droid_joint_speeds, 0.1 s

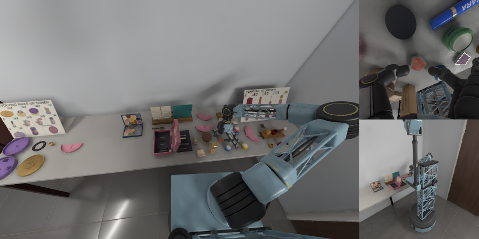R joints 68 71 62 119 108 -68 -15, 501 -173 828, -28 3 -96, -56 -81 14, 42, tips 0 -34 157, 30 125 157, 0 32 160, -30 125 157. Torso joints 560. Base. Camera 16 199 1706, 63 -3 -78, -5 -100 0

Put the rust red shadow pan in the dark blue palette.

[-0.01, 0.03, -0.03, -0.01, -0.04, 0.02, 0.01, 0.72, 0.000, 0.000, 0.000, 0.000, 0.000, 0.000, 0.000, 0.000, 0.000, 0.000, 0.000, 0.000, 0.000, 0.000, 0.000, 0.00]
